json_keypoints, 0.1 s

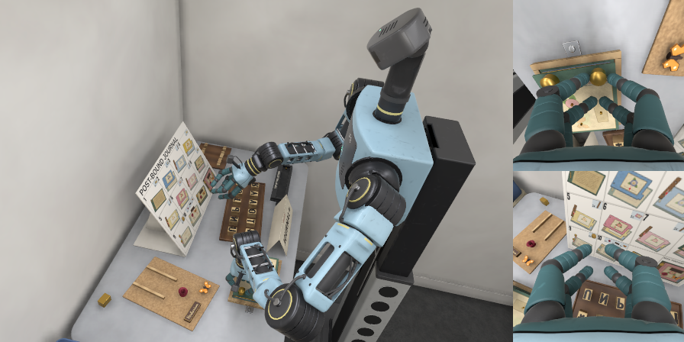R 483 -82 197, 71 27 -65, 36 -93 0, 16, tips 19 -16 131, 19 16 131, -19 16 131, -19 -16 131. L 328 159 49, -1 -8 -100, 99 -16 0, 23, tips 18 19 131, 19 -20 131, -19 -9 127, -19 9 127. Base. Camera 254 830 1083, 9 -76 -64, -98 -19 9
{"right": {"points": [397.2, -114.0, 275.0, 476.1, -64.8, 197.0, 489.1, -98.8, 197.1], "thumb": [18.6, -16.3, 131.1], "index": [18.6, 16.3, 131.3], "middle": [-18.6, 16.2, 130.8], "ring": [-18.6, -16.3, 131.3]}, "left": {"points": [330.1, 168.2, 168.8, 349.5, 155.5, 49.2, 307.2, 162.2, 49.3], "thumb": [18.5, 19.3, 130.7], "index": [18.6, -19.7, 131.3], "middle": [-18.6, -9.0, 127.4], "ring": [-18.6, 8.5, 127.3]}, "base": [0.0, 0.0, 0.000]}

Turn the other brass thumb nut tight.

{"right": {"points": [397.2, -114.0, 274.9, 476.1, -64.8, 197.0, 489.1, -98.8, 197.1], "thumb": [18.6, -16.5, 131.2], "middle": [-18.6, 16.3, 131.6], "ring": [-18.6, -16.3, 131.4]}, "left": {"points": [334.0, 169.0, 168.2, 358.0, 166.8, 48.5, 315.2, 152.7, 48.7], "thumb": [18.4, 20.7, 130.6], "index": [18.6, -21.2, 131.2], "middle": [-18.6, -13.6, 127.9], "ring": [-18.6, 13.0, 127.9]}, "base": [-0.1, 0.1, 0.000]}
